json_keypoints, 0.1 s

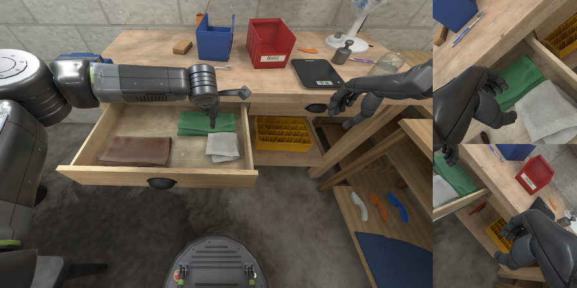R 438 -318 981, 0 1 -100, 96 29 0, 30, tips 15 24 125, 21 69 126, 4 69 126, -13 70 122, -27 72 109. L 555 9 852, -7 0 -100, -99 8 7, 45, tips 15 -17 125, 21 -76 125, 4 -76 125, -13 -77 121, -28 -79 109. Base. Head 0 46. Camera 144 -2 1270, 59 0 -81, 0 -100 0
{"right": {"points": [437.4, -318.8, 1101.5, 413.6, -325.2, 981.4, 461.4, -310.6, 981.6], "thumb": [14.8, 24.2, 124.8], "index": [20.8, 69.1, 125.6], "middle": [3.9, 69.2, 125.5], "ring": [-13.0, 70.1, 121.8], "little": [-27.4, 71.8, 109.2]}, "left": {"points": [563.3, 8.6, 972.2, 523.2, 11.2, 854.6, 587.3, 6.2, 850.3], "thumb": [14.9, -17.0, 124.6], "index": [20.7, -76.4, 125.1], "middle": [3.9, -76.5, 124.8], "ring": [-12.7, -77.2, 121.4], "little": [-27.8, -78.9, 109.4]}, "base": [0.0, 0.0, 0.000], "head": [0.001, 0.799]}

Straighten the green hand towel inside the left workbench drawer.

{"right": {"points": [437.3, -318.9, 1101.6, 413.6, -325.3, 981.5, 461.2, -310.8, 981.7], "thumb": [14.7, 23.9, 125.0], "index": [20.7, 69.0, 125.6], "middle": [3.9, 69.1, 125.6], "ring": [-13.0, 70.2, 121.8], "little": [-27.9, 71.9, 109.2]}, "left": {"points": [555.5, 33.6, 985.2, 518.5, 37.6, 866.7, 582.5, 30.5, 863.9], "thumb": [15.2, -16.8, 124.1], "index": [20.9, -76.8, 124.9], "middle": [3.7, -76.8, 125.4], "ring": [-12.7, -77.3, 121.3], "little": [-27.6, -78.4, 109.3]}, "base": [0.0, -0.1, 0.000], "head": [-0.002, 0.798]}
